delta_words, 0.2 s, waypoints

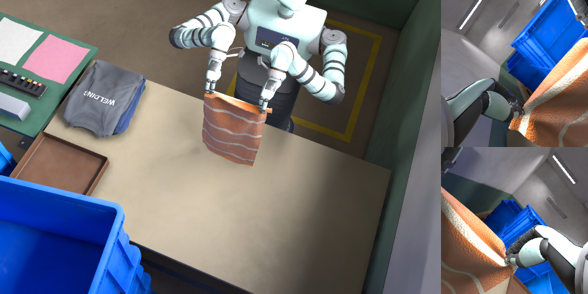R 30 1329 940, -9 97 -24, -34 -26 -91, 0, tips 12 32 105, 18 41 104, 3 43 107. L 212 1329 871, -9 97 -24, 34 26 91, 0, tips 13 -32 104, 18 -41 105, 4 -45 105. Base. Camera 2671, 4 88 47, 100 -5 0

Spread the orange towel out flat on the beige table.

R left 3 near 12 tipnear 1t504533483i498484491m501486492 L left 3 near 12 tipnear 1 cw 1t504471485i497518490m501509495 B500500500
